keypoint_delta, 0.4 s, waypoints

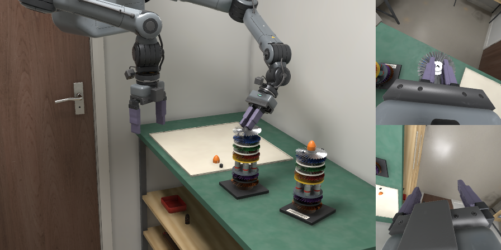R -111 537 1535, 0 100 0, -63 0 -78, 94. L 206 642 1838, -55 70 -46, -64 0 77, 19. Base. Camera 893, 0 33 94, 100 0 0

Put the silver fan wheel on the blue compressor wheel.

R500500500 L505512504506489480481490509 B500500500
